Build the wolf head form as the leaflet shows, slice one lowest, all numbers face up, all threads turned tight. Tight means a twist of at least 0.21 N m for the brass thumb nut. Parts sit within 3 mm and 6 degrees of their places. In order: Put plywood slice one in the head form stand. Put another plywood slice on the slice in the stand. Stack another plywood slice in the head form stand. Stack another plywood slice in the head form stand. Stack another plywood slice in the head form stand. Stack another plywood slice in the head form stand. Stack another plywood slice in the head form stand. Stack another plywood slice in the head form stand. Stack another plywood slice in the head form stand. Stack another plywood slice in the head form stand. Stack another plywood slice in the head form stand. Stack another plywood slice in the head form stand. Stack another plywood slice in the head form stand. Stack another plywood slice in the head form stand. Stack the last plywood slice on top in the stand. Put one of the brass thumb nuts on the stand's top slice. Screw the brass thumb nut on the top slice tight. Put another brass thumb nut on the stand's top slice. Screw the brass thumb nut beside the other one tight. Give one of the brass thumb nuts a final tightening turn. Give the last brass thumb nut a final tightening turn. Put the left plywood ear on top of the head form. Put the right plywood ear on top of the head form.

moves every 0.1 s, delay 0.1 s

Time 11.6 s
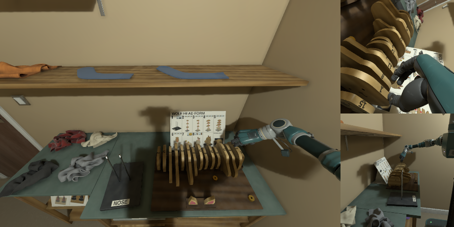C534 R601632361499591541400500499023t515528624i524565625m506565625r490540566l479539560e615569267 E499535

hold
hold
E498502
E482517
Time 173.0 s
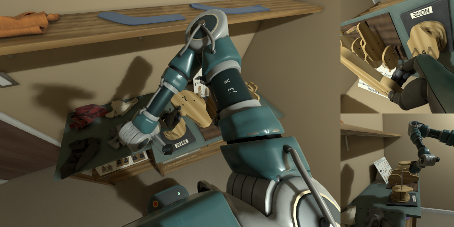C553 R508595327560486579513599507012t515532625i524558625m506558625r490543556l478542551e522529329 E480553

B533521499
B527518500
B516510500
hold
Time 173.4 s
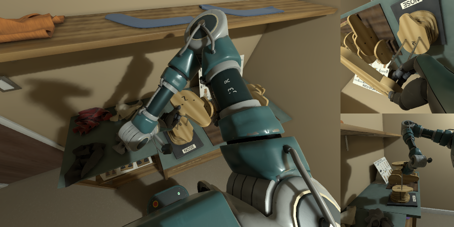C553 R508595327560486579514599507012t515532625i524558625m506558625r490543556l478542551e524529328 E480553

hold
hold
hold
hold
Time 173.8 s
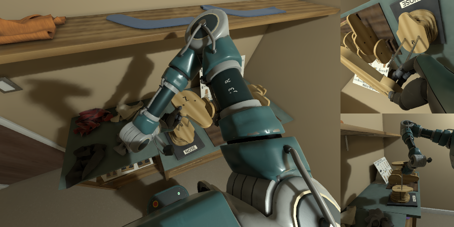C553 R509594326560486579513599508012t515532625i524558625m506558625r490543556l478542551e522529329 E480553

hold
hold
hold
hold
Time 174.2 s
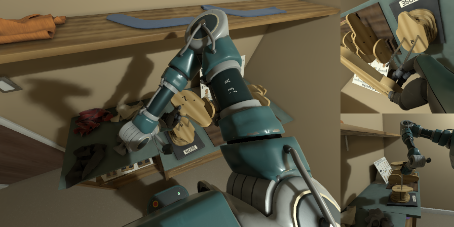C553 R509595327560486579513599507012t515532625i524558625m506558625r490543556l478542551e523529329 E480553

R499501498
R497511499502502500500e489503499
R496521499504503501500e479505497
R495523499504504501500e480511498
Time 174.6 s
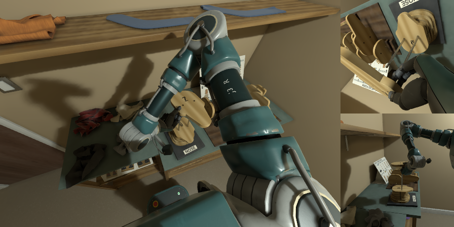C553 R508597327561486578513599508011t515532625i524558625m506558625r490543556l478542551e520529329 E480553

R496521499503503501500
R498517499
R500514499501501500500
R500507498
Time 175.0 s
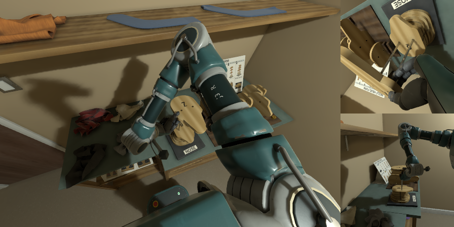C553 R507606327564483575512599512012t515532625i524558625m506558625r490543556l478542551e514535328 E480553

R499502498
hold
hold
R500502499500499500500
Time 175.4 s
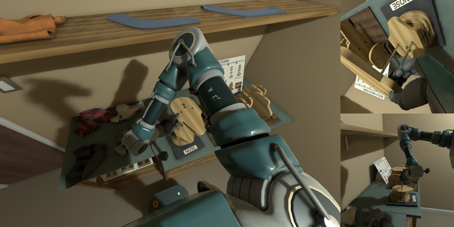C553 R507608327565483574512599512012t515532625i524558625m506558625r490543556l478542551e514537329 E480553

R500505499
R500506499
R499505499
R499503499
